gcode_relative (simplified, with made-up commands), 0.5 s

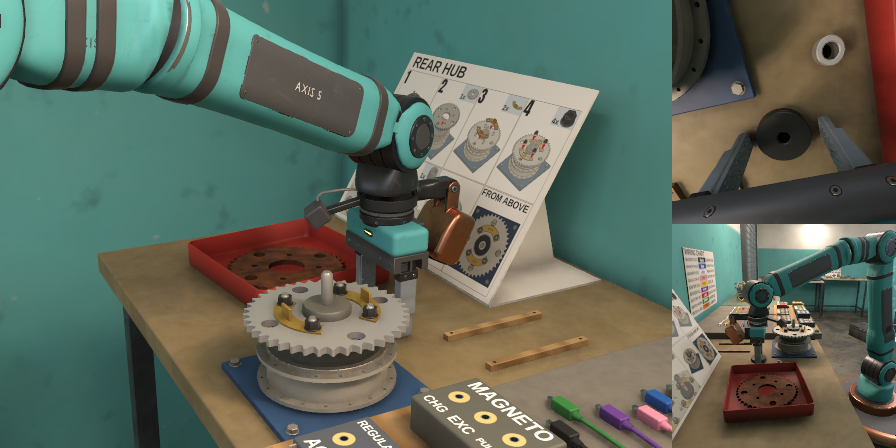R 661 274 14, 0 0 -100, -1 100 0, 74. Base. Camera 180 -513 438, 44 84 -32, 89 -46 0

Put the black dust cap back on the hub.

G91 G1 X0.6 Y-0.5 Z0.5 A0.0 B0.0 C0.0 S46.3
